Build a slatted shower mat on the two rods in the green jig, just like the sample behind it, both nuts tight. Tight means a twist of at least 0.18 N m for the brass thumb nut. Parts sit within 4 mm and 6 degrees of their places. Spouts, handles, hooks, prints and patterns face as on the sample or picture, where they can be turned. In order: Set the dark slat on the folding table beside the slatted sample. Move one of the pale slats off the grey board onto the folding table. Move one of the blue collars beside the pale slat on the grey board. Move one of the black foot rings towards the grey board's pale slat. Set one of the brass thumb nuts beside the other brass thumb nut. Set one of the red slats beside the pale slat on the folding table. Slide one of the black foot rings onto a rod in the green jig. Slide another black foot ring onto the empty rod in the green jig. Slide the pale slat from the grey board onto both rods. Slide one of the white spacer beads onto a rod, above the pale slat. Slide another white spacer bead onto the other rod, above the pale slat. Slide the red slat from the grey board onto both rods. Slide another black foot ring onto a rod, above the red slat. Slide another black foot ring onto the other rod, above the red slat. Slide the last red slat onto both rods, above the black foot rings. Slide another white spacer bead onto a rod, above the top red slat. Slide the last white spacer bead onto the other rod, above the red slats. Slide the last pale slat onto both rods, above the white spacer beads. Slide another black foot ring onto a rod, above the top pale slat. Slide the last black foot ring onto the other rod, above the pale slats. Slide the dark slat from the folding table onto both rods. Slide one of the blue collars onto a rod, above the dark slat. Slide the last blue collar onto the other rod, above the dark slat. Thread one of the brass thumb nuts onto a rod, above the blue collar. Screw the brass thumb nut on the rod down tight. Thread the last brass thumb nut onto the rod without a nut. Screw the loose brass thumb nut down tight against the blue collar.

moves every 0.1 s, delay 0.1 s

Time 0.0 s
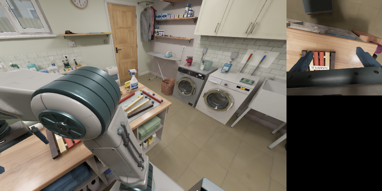C535 R390596292499600501442500419110e476524282 E446536

hold
E510503
E535511
E568521
E599530
E616535
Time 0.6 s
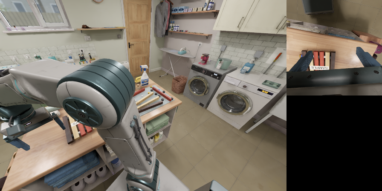C538 R402595310499600501429500430110e485523286 E455539

E616535
E596529
E562519
hold
hold
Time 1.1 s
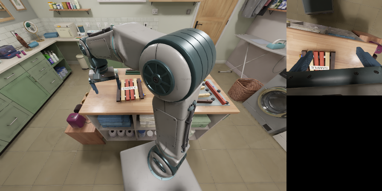C547 R454592350500600501404500473110e514520288 E485548

hold
hold
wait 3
R500496500e500496500
R500488500e500488500
R500479500e500481500
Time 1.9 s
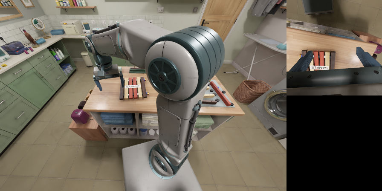C547 R457592351500600501403500476110e516520288 E486548

R500474500e500478499
R500474500e500478499
R500477500e501479500
R501481500e501479501
R501487500e499480501
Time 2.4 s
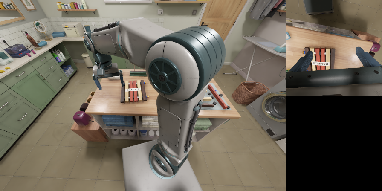C547 R456590351500600501403500476110e516520288 E486548

hold
hold
hold
hold
hold
B499500498
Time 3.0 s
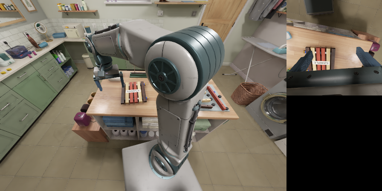C547 R457592351500600501403500476110e516519288 E486548

B495500490
B487500476
B478501460
R502499499 B470501447
B465502437
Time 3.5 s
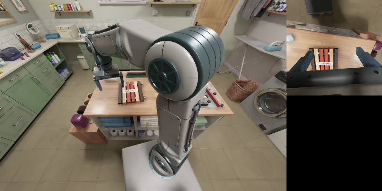C547 R457592351500600501403500476110e516519288 E486548

B461503430
B459503425
R501499500 B458503426
R500499500 B459503429
B463503433
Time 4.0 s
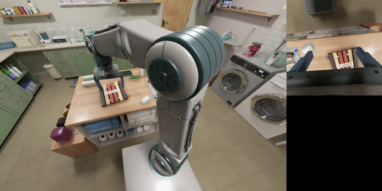C547 R457592352500600501403500476110e516519288 E486548

B468502443
B474502455
R499501500 B481501468
B489501482
B499501496
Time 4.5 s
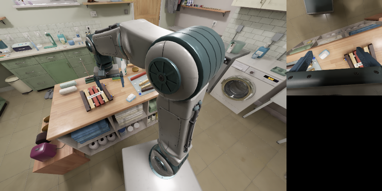C547 R457592352500600501403500476110e516519288 E486548

R498500500 B512501505
B526501510
B538501512
B549501514
B557501519
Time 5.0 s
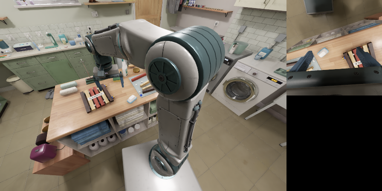C547 R456592351500600501403500476110e516519288 E486548

B562501523
B563501524
B562501524
B557501523
B550501520
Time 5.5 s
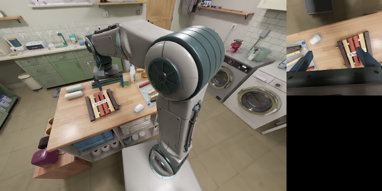C547 R456592351500600501403500476110e516519288 E486548

B539501516
B527501510
B513500504
hold
hold
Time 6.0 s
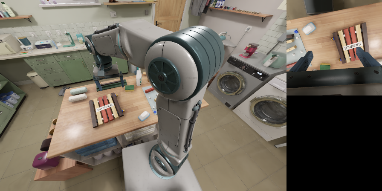C548 R456592351500600501403500476110e516519287 E486548

hold
hold
hold
hold
R510505502500504500460 B500500500
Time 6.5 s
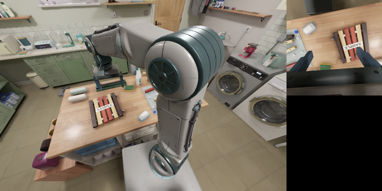C547 R456592351500600501403500476110e516519288 E486548

R520512505500508500460
R532518508500512500460
R540522511500515500460
R544525512500517500500
R546526512500518500500
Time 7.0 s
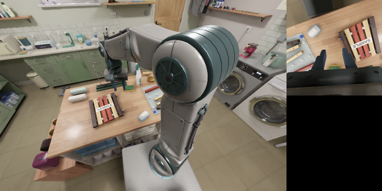C547 R469599355500600501400500492030e519519286 E486548

R546527512500518500500
R546527512500518500500
R546526512500518499500
R546526512500518499500
R546526513500517500500
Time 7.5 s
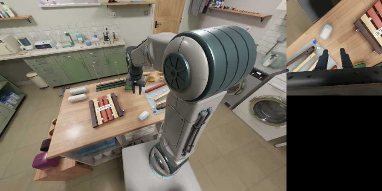C547 R493614361500600500403500525030e523519286 E486548

R546527513500517500500
R546527512501518499500
R545526512501518499500
R546526512500518500500
R546526513500518500500
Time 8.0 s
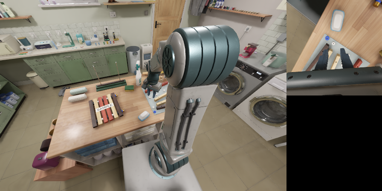C547 R518628367500600501416500555030e523520295 E486548

R546527512500517500500
R546526512500517499500
R546526512500517499500
R546526513501517500500
R546525512501517500500
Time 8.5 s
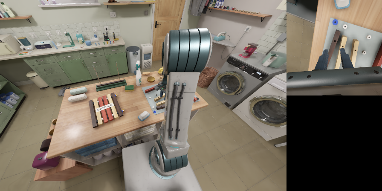C547 R542642374501600500438500579030e525525311 E486548

R546524512500517500500
R544522512500517500500
R541520511500516499500
R531514508500512499500
R520509505501508500500
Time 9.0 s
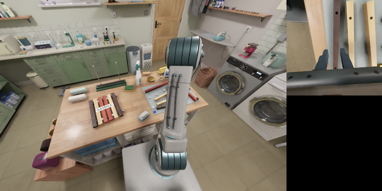C547 R566654380501600500466500594030e532534328 E486548

R509504503501504500500
hold
hold
hold
R500511502
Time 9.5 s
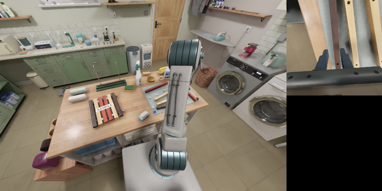C547 R571657382501600501473500596030e534537331 E486548

R500522504
R500528504
R500526502
R500522501
R500518501
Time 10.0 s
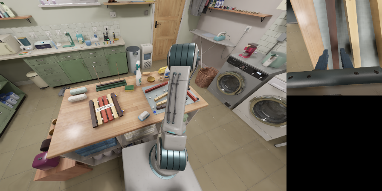C547 R571667383501600500473500596030e536542337 E486548

R500511500
hold
hold
hold
R500501501
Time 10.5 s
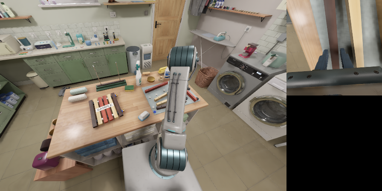C547 R572672383501600501473500596030e538545340 E486548

R501502501
R501502501
hold
hold
R500500500501500500479
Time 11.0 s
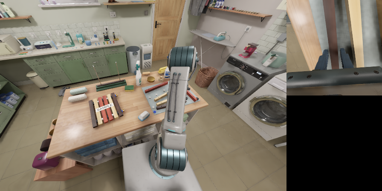C547 R572673383501600501473500596030e538545341 E486548

hold
hold
hold
R500498500
R500488500
R499475500500502500500
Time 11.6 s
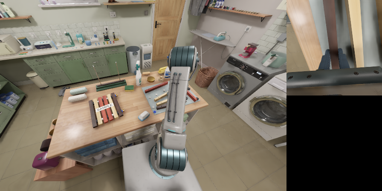C547 R572672383501600501473499596019e538545340 E486548

R497463500499508500500
R493457501499513500500
R477464503500516500500
R460477505500517501500
R449491507500516500500
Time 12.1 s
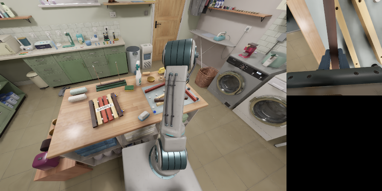C547 R565654384501600501492499600019e530536331 E486548

R446498508500515500500
R445501507500515501500
R445500507500515501500
R445501507500515500500
R445501508500515500500
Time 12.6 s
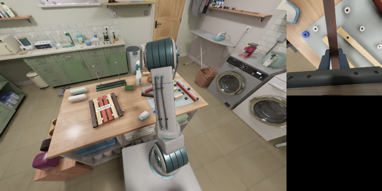C547 R536653388500600501521499598019e514535328 E486548

R445500507500515501500
R445500507500515501500
R445500508500515501500
R445501507500515500500
R445501507500515500500
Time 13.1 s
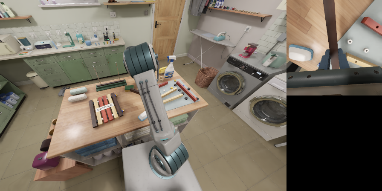C547 R506654393500600501547499588019e498538325 E486548

R445500507500516501500
R446500508500516501500
R446501507500515501500
R445501507500515500500
R445501507500515500500
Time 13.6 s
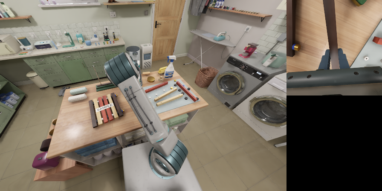C547 R477654396499600501570500571019e482546323 E486548

R447506507500515500500
R453513506500516501500
R469525504500516501500
R485534502500514501500
R496533501501510500500
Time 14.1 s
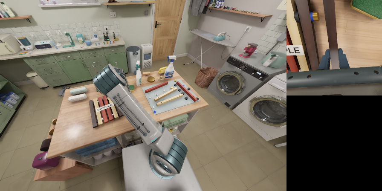C547 R454662399499600500588500548019e468558324 E486548

R500526501501506500500
R500520500500503500500
R501515500
R501509500
hold
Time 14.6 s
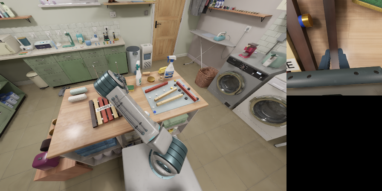C547 R453674399500600500591500541019e464566327 E486548

hold
hold
R500500500500500500511
hold
hold
hold
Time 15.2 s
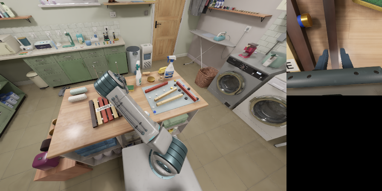C547 R453675400500600500591500541030e464567328 E486548

R500493500
R500482500
R501469500501497500500
R503460500500490500500
R512461500500484500500
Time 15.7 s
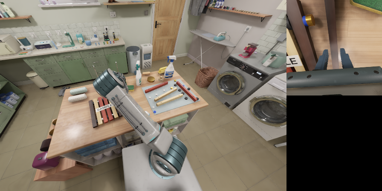C547 R454668400500600501591500542030e466563325 E486548

R529472500500482500500
R543485500500481500500
R551493500500481500500
R554496500500481500500
R555497500500481500500
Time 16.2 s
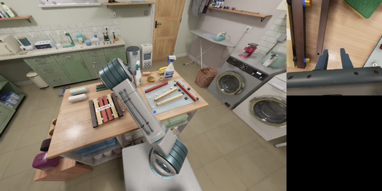C547 R470655399499600501572500569030e477550324 E486548

R555497500500481500500
R554497500500481500500
R554497500500481499500
R555497499500480499500
R555496500500480500500
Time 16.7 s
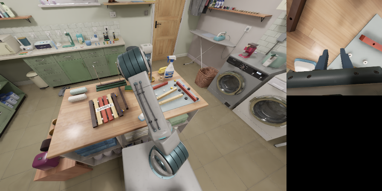C547 R499653399500600501544499590030e493543328 E486548

R555496499500481500500
R555497500500481500500
R554497499500481500500
R555497500500481500500
R556498500500481499500
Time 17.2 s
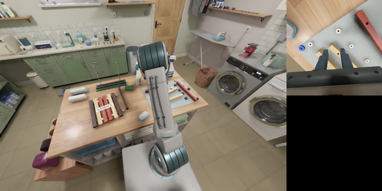C547 R529652399500600501510499600030e510539332 E486548

R556501500500481499500
R555504499500481500500
R552507499500481500500
R547509500501482500500
R537510500501485500500
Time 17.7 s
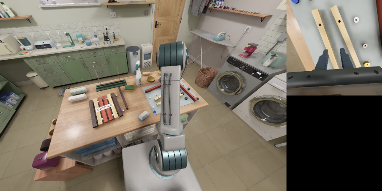C547 R558653398500600501475499597030e527540336 E486548

R526508500500489500500
R515505500500494499500
hold
hold
R500500499500500500500
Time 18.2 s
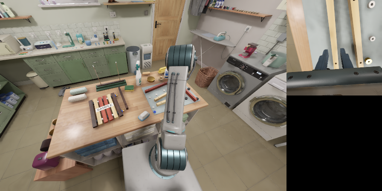C547 R570656398500600501458499591030e535543339 E486548

hold
R500500500
R500506500
R500518501
R501527501
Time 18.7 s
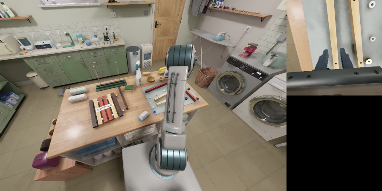C547 R570657398501600501458499591030e535543339 E486548

R501529500
R501526500
R500523500
R500516500
hold
